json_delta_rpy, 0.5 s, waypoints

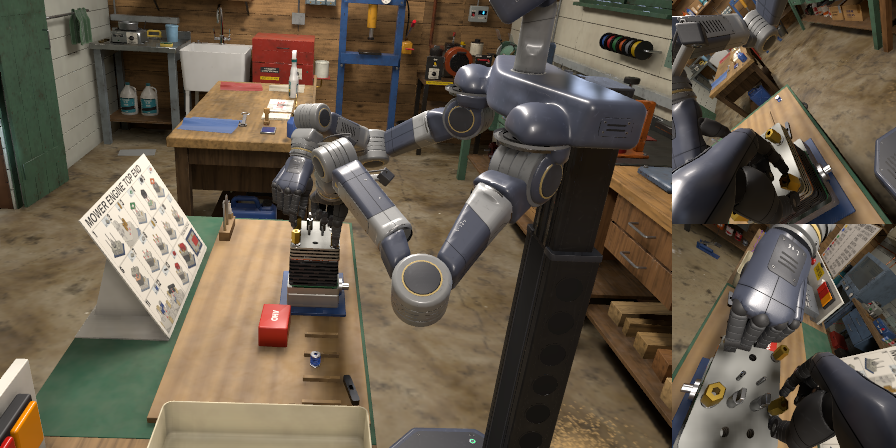R 485 -46 193, -1 -1 -100, 36 93 -1, 13, tips 15 27 124, 15 67 125, 6 43 74, -10 40 66, -22 39 59. L 402 40 193, 0 1 -100, -1 100 1, 13, tips 15 -27 124, 15 -67 125, 6 -43 74, -10 -41 65, -21 -39 60. Base. Camera 456 1158 722, -4 -91 -41, -100 2 6

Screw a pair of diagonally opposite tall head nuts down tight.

{"right": {"position": {"x": 0.4, "y": 1.1, "z": 0.7}, "rotation": {"roll": 0.5, "pitch": -0.1, "yaw": 60.7}, "grip": 0.08, "thumb": {"thumb_x": 0.0, "thumb_y": 3.5, "thumb_z": 0.0}, "index": {"index_x": 0.0, "index_y": -3.5, "index_z": 0.0}, "middle": {"middle_x": -0.1, "middle_y": 0.2, "middle_z": -0.6}, "ring": {"ring_x": 0.0, "ring_y": 0.0, "ring_z": 0.1}, "little": {"little_x": 0.2, "little_y": 0.0, "little_z": 0.1}}, "left": {"position": {"x": 0.3, "y": -0.4, "z": 0.9}, "rotation": {"roll": -0.2, "pitch": 0.0, "yaw": 60.4}, "grip": 0.06, "thumb": {"thumb_x": 0.0, "thumb_y": -4.5, "thumb_z": 0.0}, "index": {"index_x": 0.0, "index_y": 3.5, "index_z": 0.0}, "middle": {"middle_x": -0.2, "middle_y": -0.1, "middle_z": 0.3}, "ring": {"ring_x": 0.0, "ring_y": 0.0, "ring_z": 0.2}, "little": {"little_x": 0.2, "little_y": 0.0, "little_z": 0.0}}}
